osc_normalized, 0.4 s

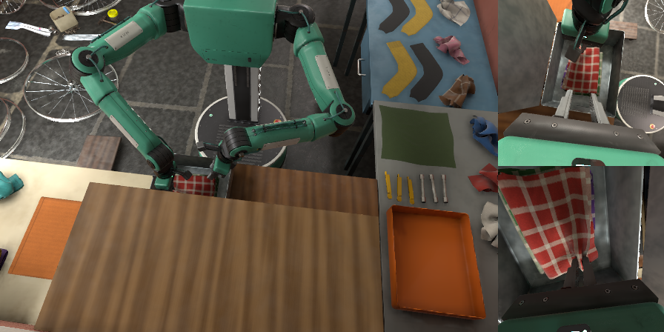R 672 -159 65, 15 0 -99, 99 0 15, 9. L 638 10 204, 8 -44 -89, -100 -1 -9, 34. Base. Camera 1161 221 1277, -46 -7 -88, -14 99 -1

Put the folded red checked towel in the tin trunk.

[-0.006, 0.006, 0.041, 0.000, 0.000, 0.000, 0.89, 0.000, 0.000, 0.000, 0.000, 0.000, 0.000, 0.39, 0.000, 0.000, 0.000]
